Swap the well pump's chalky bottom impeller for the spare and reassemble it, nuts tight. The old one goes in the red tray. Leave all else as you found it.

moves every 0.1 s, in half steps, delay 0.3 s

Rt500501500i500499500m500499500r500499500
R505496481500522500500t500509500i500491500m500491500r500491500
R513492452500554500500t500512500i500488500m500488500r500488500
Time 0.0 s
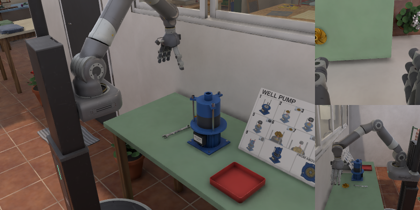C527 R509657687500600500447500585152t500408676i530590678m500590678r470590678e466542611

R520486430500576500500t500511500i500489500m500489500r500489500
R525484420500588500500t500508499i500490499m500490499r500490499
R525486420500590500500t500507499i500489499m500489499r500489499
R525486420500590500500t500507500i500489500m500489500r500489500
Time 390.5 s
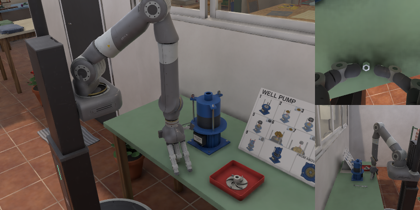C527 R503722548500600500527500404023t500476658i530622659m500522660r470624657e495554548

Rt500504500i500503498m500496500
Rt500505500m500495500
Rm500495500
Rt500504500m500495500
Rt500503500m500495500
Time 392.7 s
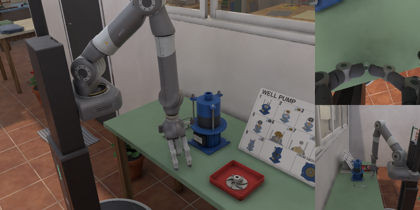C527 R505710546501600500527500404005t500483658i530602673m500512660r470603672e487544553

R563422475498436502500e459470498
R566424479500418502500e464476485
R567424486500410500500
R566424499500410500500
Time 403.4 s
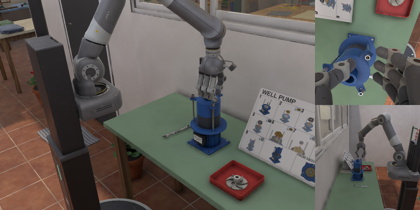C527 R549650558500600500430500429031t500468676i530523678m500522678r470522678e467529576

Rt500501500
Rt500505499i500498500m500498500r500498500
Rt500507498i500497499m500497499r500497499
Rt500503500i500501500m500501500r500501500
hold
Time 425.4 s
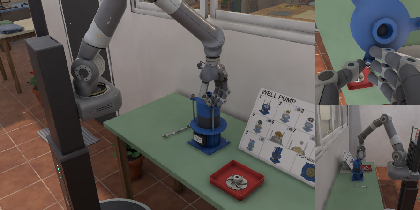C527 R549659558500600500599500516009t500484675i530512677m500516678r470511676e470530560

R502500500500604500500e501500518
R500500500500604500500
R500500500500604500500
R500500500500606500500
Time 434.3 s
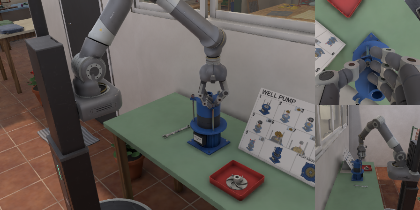C527 R549659558500600500404500528007t500484675i530513677m500515678r470512677e473537591

Rm500496498
Rt500501500m500499500
Rt500499500i500501500m500501500r500501500
Rt500498500i500503500m500502500r500503500
Rt500496500i500504500m500503500r500504500
Rt500495500i500505500m500505500r500505500
Rt500493500i500505501m500505500r500506501
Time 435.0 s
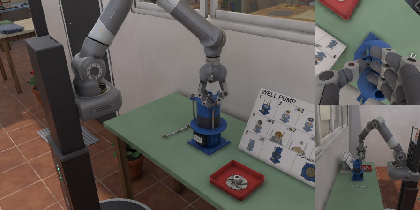C527 R549659558500600500404500529010t500483676i530514677m500517678r470513677e473537592

Rt500495500i500505501r500506501
hold
hold
hold
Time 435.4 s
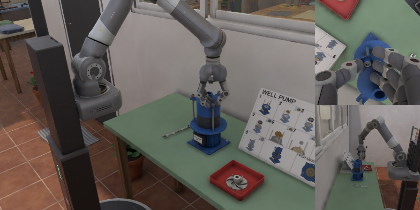C527 R549659558500600500404500529021t500477676i530519678m500521678r470519678e473537592

hold
R500496500500498500500
R500480500500482500500m500499500
R500464500500464500500
R500464500500438500500
R501474504500418500500
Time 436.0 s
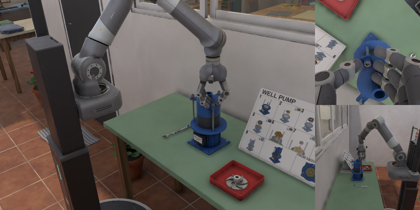C527 R549658558500600500404500527022t500476676i530521678m500522678r470521678e472536591

R501480506498410500500
R501480506498408500500
R503480508500406500500
R506482511500406502500
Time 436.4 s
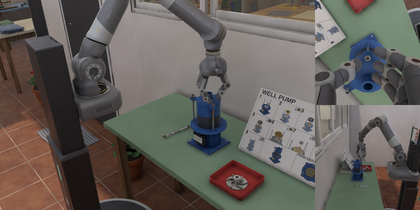C527 R549651558500600500406500467022t500476676i530521678m500521678r470521678e468531585

R506486513500408502500
R507488517500408500500
R507488519500408500500
R507490519500408500500
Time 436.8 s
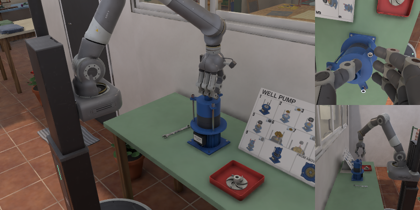C527 R550647560500600500443500418022t500476676i530521678m500521678r470521678e466529579

R507496517500408500500
R507498519500408500500
R507498519500408500500
R509498519500408502500
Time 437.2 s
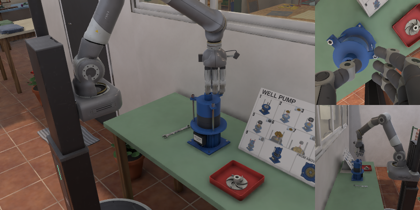C527 R551645564500600499510499401022t500476676i530521678m500521678r470521678e465528576

R509500521500408502500
R509502521500406500500
R507504519502406500500
R507504519502408500500
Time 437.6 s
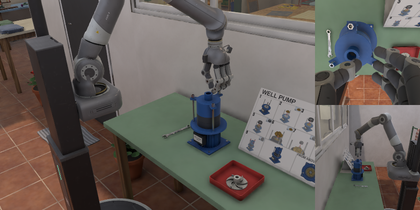C527 R553645569500600499573500431022t500476676i530521678m500521678r470521678e467529573

R507504519500408500500
R507504519500408500500
R507504519500408500500
R509506519500408500500
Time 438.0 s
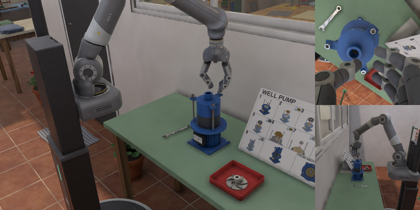C527 R555646573500600500600500505022t500476676i530521678m500521678r470521678e468529570

R509506519500408500500e511506480
R507506519500408500500
R507506519500408500500
R507508519500408500500
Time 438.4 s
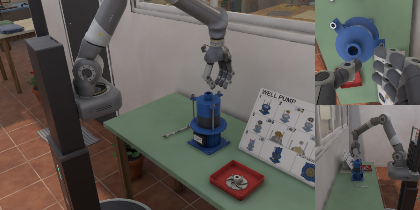C527 R557647577500600500578500562022t500476676i530521678m500521678r470521678e471531567

R507508519500406500500
R507510517500406500500
R506512515500408500500
R507512517500408500500
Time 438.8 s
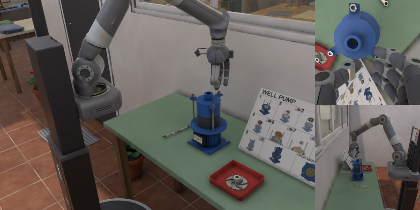C527 R558648582500600500518500598022t500476676i530521678m500521678r470521678e473532564

R506514515500408500500
R504518512500410500500
R503520508500414500500
R503524504500426500500
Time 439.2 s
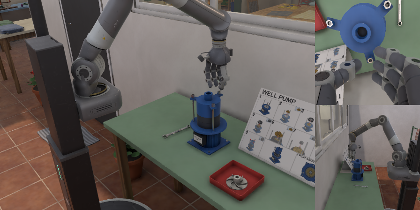C527 R560651585500600500449500586022t500476676i530521678m500521678r470521678e477535561

R500528502502456500500
R500528500
R500518500500498500500
hold
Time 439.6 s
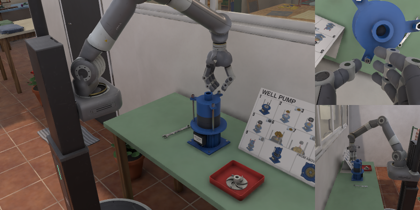C527 R560656587500600500410500543022t500476676i530521678m500521678r470521678e480538558

hold
hold
hold
R500500500500502500500t500504500i500496500m500495500r500496500
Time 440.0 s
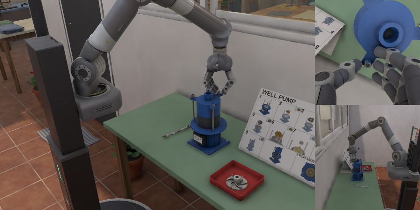C527 R560659587500600500408500540022t500476676i530521678m500521678r470521678e481538558

Ri500495500r500495500
R500500500500504500500t500504500i500495500m500494500r500495500
R500500500500506500500t500504500i500495500m500494500r500495500
R500500500500512500500t500504500i500495500r500495500
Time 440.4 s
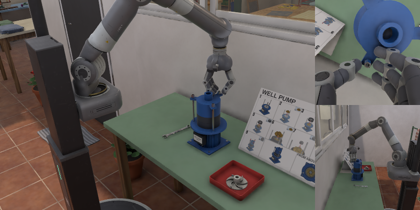C527 R560659587500600500409500541017t500478676i530519678m500518678r470519678e481538558

R500500500500522500500t500504500m500499499
R500500500500556498500t500501500i500499500m500498499r500499500
R500500500500590498500t500502499i500500499m500496498r500500499
R500500500500606500500t500505498i500499499m500493498r500499499
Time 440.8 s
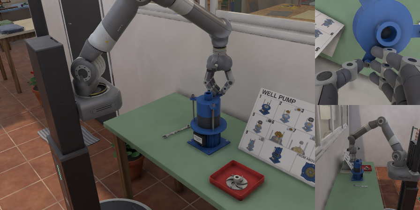C527 R560659587500600500413500550010t500482676i530513678m500515679r470513678e481538559

R500500500500608500500t500506497i500498499r500498499
R500500500500608500500
R500500500500608500500t500506497i500498499m500493498r500498499
R500500500500606500500t500506498
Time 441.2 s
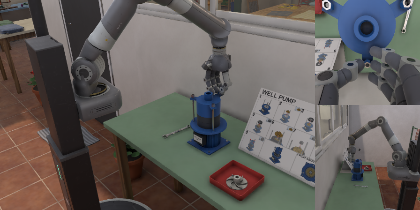C527 R560659587500600500461500592009t500482676i530513677m500515678r470513677e480537564

R500498500500606500500
R500498500500608500500
R500500502500608500500
R500500502500608500500
